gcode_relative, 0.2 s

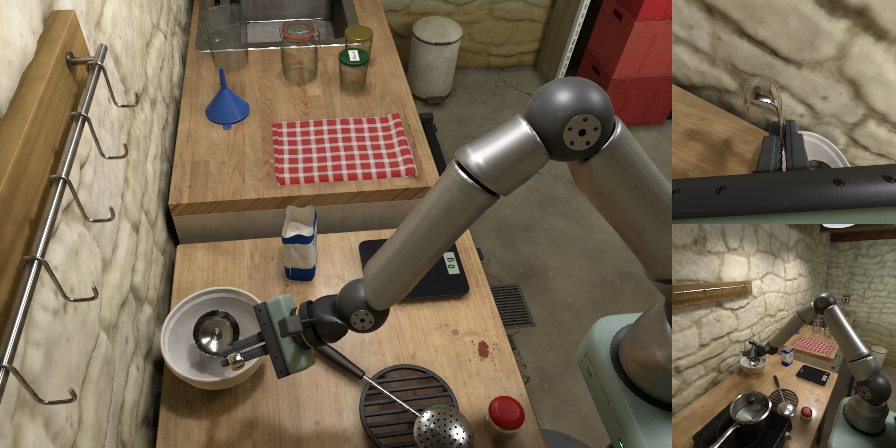R 735 -49 226, 90 2 -44, 27 -82 51, 3. Base. Camera 629 408 1002, -8 -67 -74, -99 11 1

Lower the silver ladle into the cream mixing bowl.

G91 G1 X-0.4 Y2.7 Z-19.0 A-1.3 B-0.5 C0.0 S0.0
